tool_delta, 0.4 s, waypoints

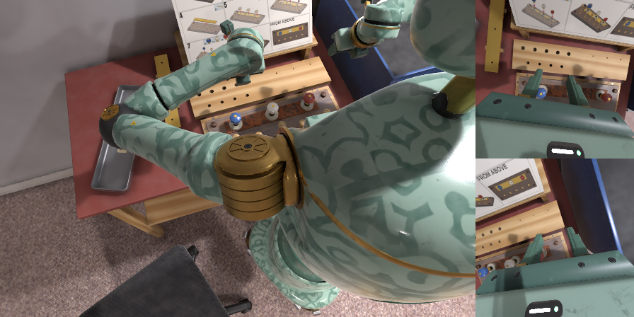R 275 670 608, -9 89 45, 98 1 18, 48. L -18 673 531, -9 90 44, 98 1 19, 48. Base. Camera 865, -2 92 38, 100 3 0

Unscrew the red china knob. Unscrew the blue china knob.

R417416533498447505500 L408480529498447506500 B500500500
